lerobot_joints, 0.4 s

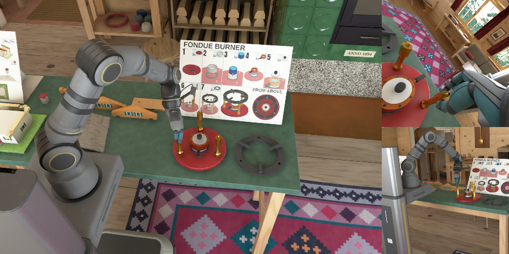R joints 55 33 22 106 141 -75 -26, 284 -260 109, 1 0 -100, -97 -25 -1, 9, tips 10 24 104, 13 53 105, 6 38 53. Torso joints 572. Base. Camera -402 -422 936, 66 12 -74, 14 -99 -3
{"j1.pos": 54.5, "j2.pos": 33.1, "j3.pos": 21.9, "j4.pos": 106.4, "j5.pos": 141.1, "j6.pos": -75.4, "j7.pos": -26.4, "grip.pos": 11, "thumb_x.pos": 9.5, "thumb_y.pos": 23.9, "thumb_z.pos": 104.1, "index_x.pos": 12.8, "index_y.pos": 53.0, "index_z.pos": 104.8, "middle_x.pos": 5.5, "middle_y.pos": 37.9, "middle_z.pos": 52.8, "t1.pos": 571.7, "forward.pos": 0.0, "left.pos": 0.0, "turn_left.pos": 0.0}

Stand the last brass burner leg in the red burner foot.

{"j1.pos": 64.1, "j2.pos": 44.0, "j3.pos": 25.1, "j4.pos": 89.5, "j5.pos": 161.2, "j6.pos": -88.6, "j7.pos": 3.0, "grip.pos": 0, "thumb_x.pos": 14.6, "thumb_y.pos": 33.4, "thumb_z.pos": 102.1, "index_x.pos": 13.8, "index_y.pos": 46.6, "index_z.pos": 102.8, "middle_x.pos": 5.5, "middle_y.pos": 38.1, "middle_z.pos": 52.6, "t1.pos": 571.7, "forward.pos": 0.1, "left.pos": 0.1, "turn_left.pos": 0.0}
